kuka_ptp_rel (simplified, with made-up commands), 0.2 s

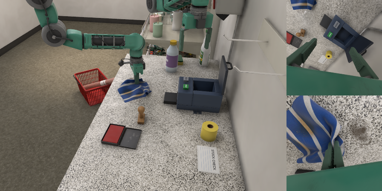R joints -94 -37 32 88 149 100 151, -22 57 11, 0 0 -100, -100 -5 0, 3. L joints 13 -68 48 137 111 159 98, 179 277 298, 0 0 -100, 0 100 0, 104. Torso joints 549. Base. Camera 1077 -120 705, -81 16 -57, 19 98 0

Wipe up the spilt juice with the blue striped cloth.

R: PTP_REL {A1 -1.78, A2 -2.44, A3 4.04, A4 4.57, A5 -4.04, A6 8.49, A7 -2.24}
R: GRIP(5.2)
L: PTP_REL {A1 0.10, A2 -0.05, A3 0.04, A4 0.00, A5 0.00, A6 -0.03, A7 -0.09}
